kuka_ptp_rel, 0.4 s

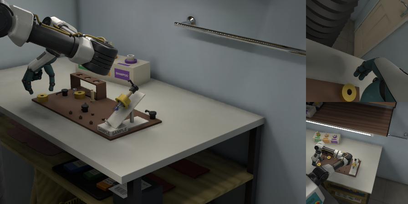R joints 3 64 117 100 -86 -66, 346 -322 854, 0 0 -100, -5 100 0, 57, tips 15 11 124, 23 83 126, 6 83 125, -10 40 66, -21 39 60. Torso joints 298. Base. Camera -1463 -163 1469, 89 -29 -35, -31 -95 0

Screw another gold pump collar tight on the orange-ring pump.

PTP_REL {A1 -0.27, A2 -0.04, A3 -0.08, A4 -0.14, A5 0.16, A6 -0.23}
GRIP(56.9)
